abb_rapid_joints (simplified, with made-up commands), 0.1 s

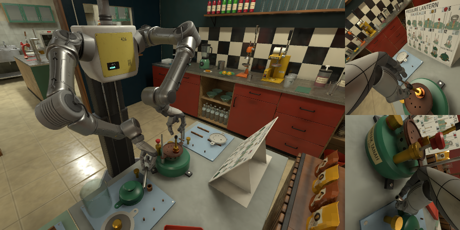R joints 61 38 -124 110 -1 -70 88, 479 -145 53, 16 -41 -90, 81 58 -12, 5, tips 16 33 135, 18 59 136, 7 49 68, -11 47 60. L joints 98 12 -112 77 -89 86 -22, 546 4 240, 0 0 -100, -25 -97 0, 29, tips 15 -27 134, 26 -73 135, 7 -73 135, -11 -44 71. Torso joints 903. Base. Camera 980 -506 700, -59 65 -48, 74 67 0
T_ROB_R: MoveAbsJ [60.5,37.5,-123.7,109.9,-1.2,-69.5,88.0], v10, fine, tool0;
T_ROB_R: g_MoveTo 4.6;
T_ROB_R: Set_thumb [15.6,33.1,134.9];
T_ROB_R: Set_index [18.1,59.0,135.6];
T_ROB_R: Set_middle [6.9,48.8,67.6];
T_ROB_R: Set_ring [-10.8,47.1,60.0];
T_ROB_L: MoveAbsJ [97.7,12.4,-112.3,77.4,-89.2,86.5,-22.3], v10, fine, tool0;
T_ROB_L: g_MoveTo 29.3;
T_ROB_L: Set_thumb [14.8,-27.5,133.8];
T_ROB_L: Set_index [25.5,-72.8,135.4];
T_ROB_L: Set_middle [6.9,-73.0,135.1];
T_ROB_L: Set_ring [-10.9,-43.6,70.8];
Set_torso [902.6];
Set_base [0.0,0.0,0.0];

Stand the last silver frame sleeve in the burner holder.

T_ROB_R: MoveAbsJ [62.4,39.2,-123.4,113.3,0.0,-70.7,87.3], v150, fine, tool0;
T_ROB_R: g_MoveTo 0.0;
T_ROB_R: Set_thumb [17.7,45.3,131.8];
T_ROB_R: Set_index [19.3,49.3,131.8];
T_ROB_R: Set_middle [6.9,49.0,67.6];
T_ROB_R: Set_ring [-10.8,47.2,60.0];
T_ROB_L: MoveAbsJ [97.6,12.3,-112.3,77.3,-89.2,86.4,-22.3], v10, fine, tool0;
T_ROB_L: g_MoveTo 29.1;
T_ROB_L: Set_thumb [14.7,-27.7,133.8];
T_ROB_L: Set_index [25.0,-72.9,135.4];
T_ROB_L: Set_middle [6.4,-73.1,135.1];
T_ROB_L: Set_ring [-10.9,-43.9,70.8];
Set_base [0.0,-0.1,0.0];
